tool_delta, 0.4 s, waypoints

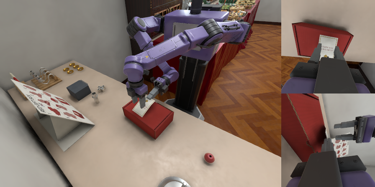R 8 497 514, -67 20 -71, -14 -98 -15, 0. L -49 470 453, 0 100 0, -72 0 69, 44. Base. Camera 1393, -6 67 74, 100 9 0

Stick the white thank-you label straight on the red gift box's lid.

R501474498497500500499 L499500523500500501500 B500500500
